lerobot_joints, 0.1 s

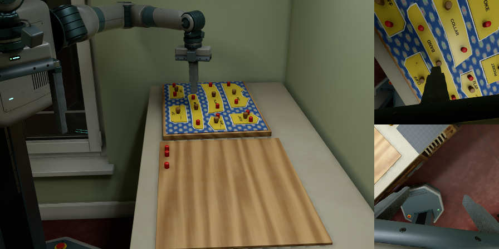R joints 110 60 -80 127 -65 105 -87, 423 -300 336, 1 0 -100, -38 -93 0, 128. L joints 113 105 -114 120 84 -92 120, 332 602 109, 1 0 -100, 97 23 1, 0. Torso joints 646. Base. Camera 991 -787 677, -40 81 -42, 90 44 -2
{"right_j1.pos": 110.2, "right_j2.pos": 60.3, "right_j3.pos": -80.2, "right_j4.pos": 126.8, "right_j5.pos": -65.3, "right_j6.pos": 105.2, "right_j7.pos": -87.1, "right_grip.pos": 100, "left_j1.pos": 113.3, "left_j2.pos": 104.6, "left_j3.pos": -113.6, "left_j4.pos": 119.7, "left_j5.pos": 84.4, "left_j6.pos": -91.6, "left_j7.pos": 119.7, "left_grip.pos": 0, "t1.pos": 646.4, "forward.pos": 0.0, "left.pos": 0.0, "turn_left.pos": 0.0}

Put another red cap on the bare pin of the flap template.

{"right_j1.pos": 109.7, "right_j2.pos": 60.2, "right_j3.pos": -80.4, "right_j4.pos": 126.1, "right_j5.pos": -65.7, "right_j6.pos": 105.2, "right_j7.pos": -87.7, "right_grip.pos": 100, "left_j1.pos": 113.2, "left_j2.pos": 103.8, "left_j3.pos": -113.9, "left_j4.pos": 119.3, "left_j5.pos": 84.5, "left_j6.pos": -91.4, "left_j7.pos": 120.0, "left_grip.pos": 0, "t1.pos": 646.3, "forward.pos": -3.2, "left.pos": 0.7, "turn_left.pos": 0.2}
